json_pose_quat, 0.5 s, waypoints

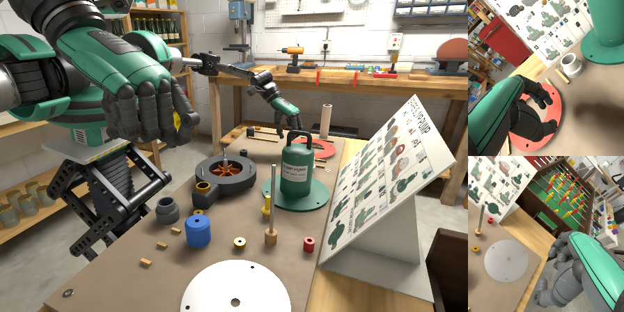R 537 -356 1125, -1 0 -100, 100 8 -1, 25, tips 16 19 106, 17 75 107, 6 43 74, -10 40 66, -21 39 60. L 553 302 901, 8 -6 -99, -98 18 -9, 26, tips 15 -26 124, 24 -67 126, 7 -67 125, -10 -40 66, -22 -39 60. Base. Camera 751 -583 1254, -38 82 -43, 91 41 -3
{"right": {"position": [0.537, -0.356, 1.125], "rotation": [0.003, -0.678, -0.735, 0.003], "gripper": 0.025, "thumb": [0.016, 0.019, 0.106], "index": [0.017, 0.075, 0.107], "middle": [0.006, 0.043, 0.074], "ring": [-0.010, 0.040, 0.066], "little": [-0.021, 0.039, 0.060]}, "left": {"position": [0.553, 0.302, 0.901], "rotation": [0.012, -0.638, 0.768, -0.052], "gripper": 0.026, "thumb": [0.015, -0.026, 0.124], "index": [0.024, -0.067, 0.126], "middle": [0.007, -0.067, 0.125], "ring": [-0.010, -0.040, 0.066], "little": [-0.022, -0.039, 0.060]}, "base": [0.000, 0.000, 0.000]}

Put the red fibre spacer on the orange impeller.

{"right": {"position": [0.537, -0.356, 1.127], "thumb": [0.016, 0.020, 0.106], "index": [0.017, 0.074, 0.108]}, "left": {"position": [0.553, 0.302, 0.902], "thumb": [0.015, -0.027, 0.124], "little": [-0.021, -0.039, 0.060]}}
